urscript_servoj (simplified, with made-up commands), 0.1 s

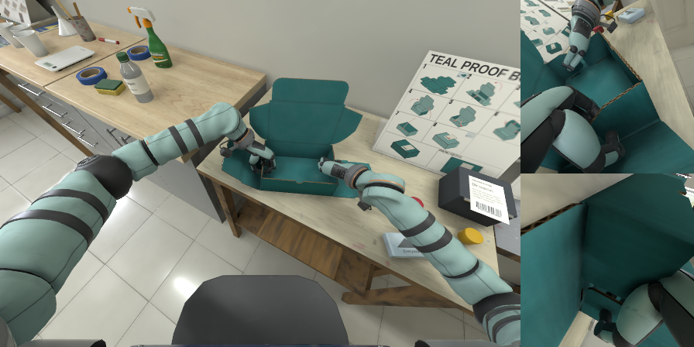R joints 13 45 -20 121 37 -44 -39, 509 -217 29, 84 -20 -50, 24 97 1, 0, tips 11 29 90, 16 41 90, 5 39 54. L joints 67 30 -58 76 122 -79 -13, 472 -10 12, -28 -2 -96, -4 100 -1, 0, tips 16 -30 90, 16 -42 91, 5 -38 53. Torso joints 230. Base. Head 0 48. Camera 139 1 503, 56 0 -83, 0 -100 0
right: servoj([0.2238, 0.7838, -0.3493, 2.1117, 0.6526, -0.7668, -0.6870])
right: rq_move(255)
right: set_thumb([0.011, 0.029, 0.090])
right: set_index([0.016, 0.041, 0.090])
right: set_middle([0.005, 0.039, 0.054])
left: servoj([1.1774, 0.5187, -1.0121, 1.3228, 2.1209, -1.3863, -0.2223])
left: rq_move(255)
left: set_thumb([0.016, -0.030, 0.090])
left: set_index([0.016, -0.042, 0.091])
left: set_middle([0.005, -0.038, 0.053])
set_torso([0.230])
set_base([0.000, 0.000, 0.0000])
set_head([0.0009, 0.8361])

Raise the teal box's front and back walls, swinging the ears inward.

right: servoj([0.2046, 0.7618, -0.3520, 2.1025, 0.6155, -0.7549, -0.6941])
right: set_thumb([0.017, 0.046, 0.081])
right: set_index([0.019, 0.028, 0.081])
left: servoj([1.1726, 0.5128, -1.0146, 1.3139, 2.1090, -1.3784, -0.2267])
left: rq_move(254)
left: set_thumb([0.017, -0.047, 0.080])
left: set_index([0.019, -0.029, 0.081])
set_torso([0.229])
set_base([0.000, 0.000, 0.0001])
set_head([0.0022, 0.8357])
